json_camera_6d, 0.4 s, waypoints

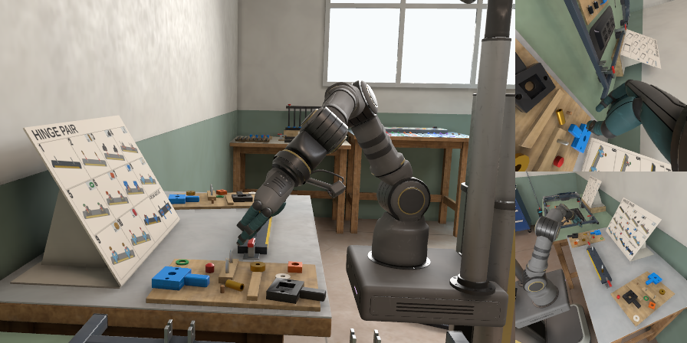R -18 103 750, -52 78 34, -37 14 -92, 11, tips 13 23 104, 13 56 105, 5 36 61. Base. Camera 327, 2 -99 -17
{"arm": {"position": [-0.018, 0.103, 0.750], "rotation": [0.767, 0.603, -0.218, -0.374, 0.145, -0.916], "gripper": 0.011, "thumb": [0.013, 0.023, 0.104], "index": [0.013, 0.056, 0.105], "middle": [0.005, 0.036, 0.061]}, "base": [0.000, 0.000, 0.000]}

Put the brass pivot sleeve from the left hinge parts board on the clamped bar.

{"arm": {"position": [-0.019, 0.163, 0.760], "rotation": [0.770, 0.602, -0.213, -0.370, 0.148, -0.917], "gripper": 0.014, "thumb": [0.013, 0.021, 0.105], "index": [0.013, 0.058, 0.105], "middle": [0.005, 0.036, 0.062]}, "base": [0.000, 0.000, 0.000]}
